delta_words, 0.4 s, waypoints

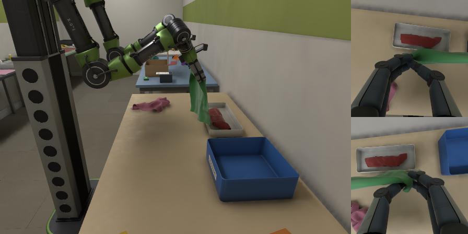R 113 242 971, 47 88 2, 5 0 -100, 0, tips 0 -6 145, 12 5 147, -12 4 147. L 83 223 1208, 46 89 2, 6 0 -100, 0, tips 0 4 144, 12 -4 146, -12 -5 147. Base. Camera 524, 0 40 91, 100 0 0

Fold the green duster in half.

R left 22 down 56 away 1 tipleft 8 open 1t500529482i500478487m500477487 L left 36 down 57 near 1 tipnear 1 tipleft 8t500474483i500521488m500522488 B500500500
